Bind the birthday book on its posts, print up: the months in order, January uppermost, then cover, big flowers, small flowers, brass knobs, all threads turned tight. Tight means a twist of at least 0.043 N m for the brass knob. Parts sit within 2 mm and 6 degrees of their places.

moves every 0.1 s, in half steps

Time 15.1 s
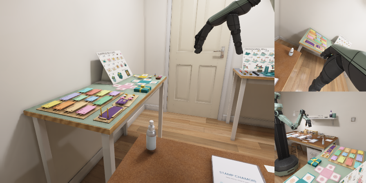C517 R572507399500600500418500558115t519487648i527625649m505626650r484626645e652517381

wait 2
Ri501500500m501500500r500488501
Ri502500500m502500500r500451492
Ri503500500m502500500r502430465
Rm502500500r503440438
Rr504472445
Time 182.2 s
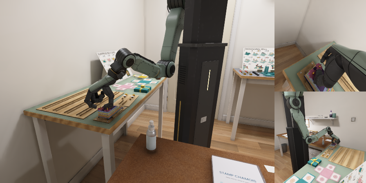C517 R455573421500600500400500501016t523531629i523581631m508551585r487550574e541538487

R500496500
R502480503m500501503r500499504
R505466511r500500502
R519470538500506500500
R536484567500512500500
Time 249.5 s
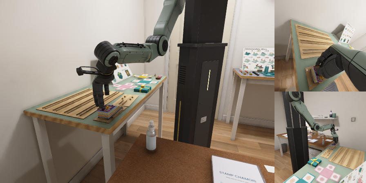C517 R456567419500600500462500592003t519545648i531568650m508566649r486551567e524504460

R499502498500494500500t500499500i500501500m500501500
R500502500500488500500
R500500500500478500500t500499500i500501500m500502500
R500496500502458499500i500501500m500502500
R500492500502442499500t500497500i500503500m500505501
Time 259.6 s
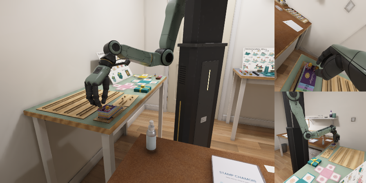C517 R456564420499600500452500412016t520538649i531574650m508573649r487548579e538521495

R498500501500436500500
R498502501501434497500
R500500500501434497500
R498500501500434500500
R498500501500434500500
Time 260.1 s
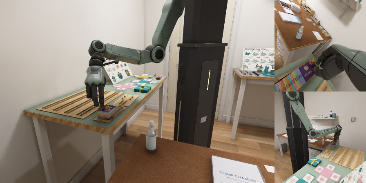C517 R456565420499600500513500401016t520538649i531574650m508573649r487548579e523515490

R498500501502434499500
R499498498502434499500
R499500498502434499500
R499506498502436499500
R500510500502436499500
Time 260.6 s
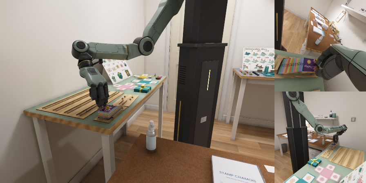C517 R456565419500600500569500428016t520538649i531574650m508573649r487548579e506503480

R500510500500436500500
R499508498500442500500
R499502498501466502500
R502498499
hold
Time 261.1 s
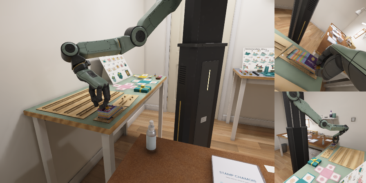C517 R455567419499600500592500461016t520538649i531574650m508573649r487548579e497492471

R501500502
Rt500502500i500497500m500499500
R500502500502504499500t500505500i500494500m500496500
R502500499500508500500t500505500i500494500
R502500499500510500500t500505500i500494500m500496501
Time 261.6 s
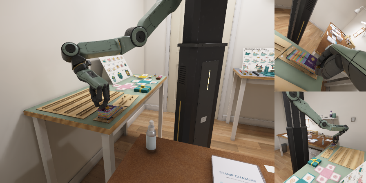C517 R456567419499600500591501458009t520542649i531570651m508570650r487548579e498493471

R501500502500518500500t500500499i500499499m500496500
R501500502500538500500t500500499m500495500
R501500502500558500500t500502499i500498499m500499499
R501500502498564501500t501507499i499495499m500499499
R501500502497566499500t501511498i499493499m500498499r500500497
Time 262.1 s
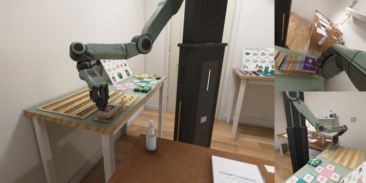C517 R456567419499600501567501426006t519542649i531568650m508568650r487548579e507504480

R501500502497566499500t502512497i499493498m500495498r500500496
R501500502500566500500
R503500501500566500500r500500497
R503500501498566501500r500500497
R503500501498566501500t503511497r500500497
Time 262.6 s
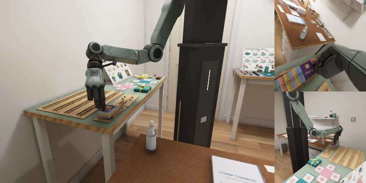C517 R456567420500600500509500400004t518544649i532566650m508567650r487548574e524516490

R503500501500566500500r500501497
R502500499501566502500r500501497
R502502499501566502500
R502500499499564503500r500501497
R502500499499560503500
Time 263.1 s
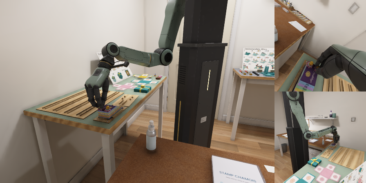C517 R457567420500600500448500414004t518544649i532566650m508567650r487550570e539521495

R502500499500558500500
R502502499500558500500t504510497i498494498r500502499
R501502497501558502500
R501500497501556502500
R502500499503556501500
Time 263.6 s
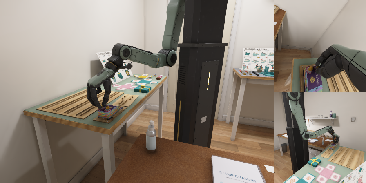C517 R457567419500600499411499455004t519544649i531567650m508567650r486552568e545522495

R501502497502560499500
R501502497500562500500
R501500497503562501500
R501500497503564501500
R501500497502566499500
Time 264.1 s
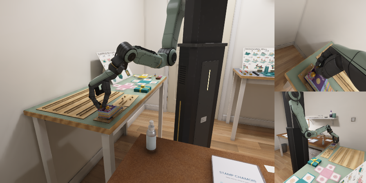C517 R457567419499600499401499513004t519544649i531567650m508567650r486552568e542520487

R499500498502566499500
R499500498502566499500
R501500497502566499500
R499500498503566498500
R499500498503566498500
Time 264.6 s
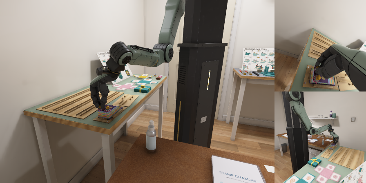C517 R457567419499600499428500569004t519544649i531567650m508567650r486552568e533513471

R499500498502566499500
R500500500502560499500
R500498500501536497500
hold
R500500500
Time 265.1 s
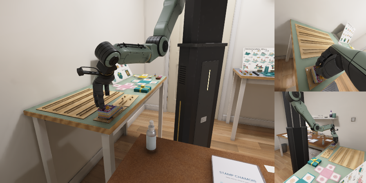C517 R456567419499600500462500592004t519544649i531567650m508567650r486552568e524505461

hold
Rt502508498i499495498m500497498
R500500500500498500500t501502500i500499500m500499500
R500500500500494500500t500499500i500501500m500501500
R502500499500488500500
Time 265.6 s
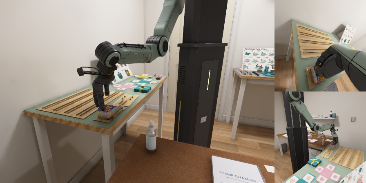C517 R456567419500600500461500592005t519543649i532567651m508567650r486552568e525505461

R502500499500480500500t500499500i500501500m500501500
R500496500500460500500t500499500i500501500m500501500
R501492502500442500500t500497500i499503500m500504500
R501488502501436502500t500496499i499506499m500506499r500498504
R501488502501434502500t500498500i499504500r500499506
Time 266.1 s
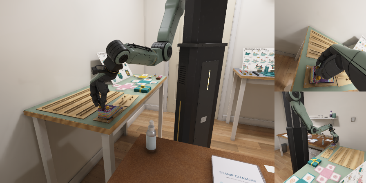C517 R457566419500600500430500572011t519540649i531570651m508571650r486552568e533513471

R503494501500434500500t500499500i500502500m500502500r500499506
R501500502498434501500r500499506
R499502503498434501500r500498505
R499502503500434500500r500498505
R501500502500436500500
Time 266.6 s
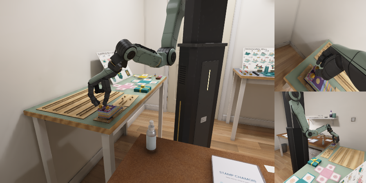C517 R457565419500600501400500509016t519539649i531574650m508574650r487549578e541520486

R501500502498436501500
R499502503498438501500
R499502503499440498500
R498500501499440498500
R498500501498442501500
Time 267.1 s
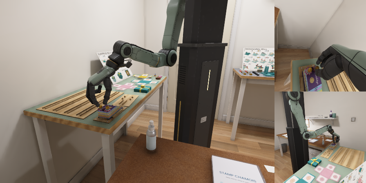C517 R457565419500600500410500457016t519539649i531574650m508574650r487548579e544522495

R498502501500442500500
R498502501499442498500
R498500501499440498500
R499500503500438500500
R498500501500438500500
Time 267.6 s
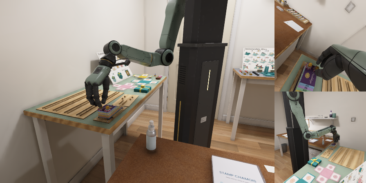C517 R457565420499600500453500412016t519539649i531574650m508574650r487548579e538521495

R498500501500436500500
R498500501502434499500
R499500498501434497500
R497500499501434497500
R498500501502434499500
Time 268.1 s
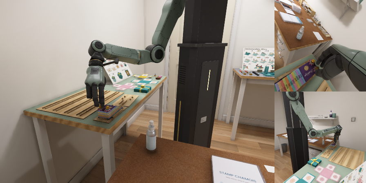C517 R456565419499600500514500401016t519539649i531574650m508574650r487548579e522515489

R500500500502434499500
R500500500502434499500
R499500498502434499500
R499504498500434500500
R499510498500436500500
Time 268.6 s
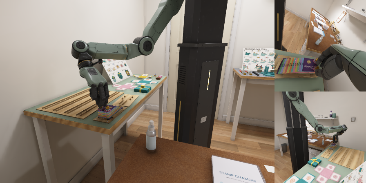C517 R456565419500600499571500429016t519539649i531574650m508574650r487548579e506503479

R500510500502436499500
R500506500502446499500
R500502500500470500500
hold
R501500502
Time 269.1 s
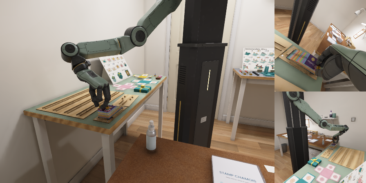C517 R456567419500600499592500461016t519539649i531574650m508574650r487548579e497492471

hold
Rt500503500i500496500m500498500
R499502498501504502500t500505500i500493500m500495500
R497502499501508502500t500505500
R500500500500510500500t500505500i500493499m500495500
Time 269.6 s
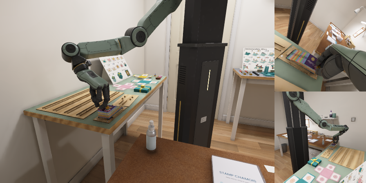C517 R456567419500600500591501458008t519542649i531569651m508570650r487548579e498493471

R500500500500520500500t500499500i499498499m500495500
R500500500500540500500m500495500
R500500500500558500500t501505499i499496499m500499499
R499500503498566501500t501510498i499494499m500500499r500500498
R499500503498566501500t501513496i499492498m500498498r500500496
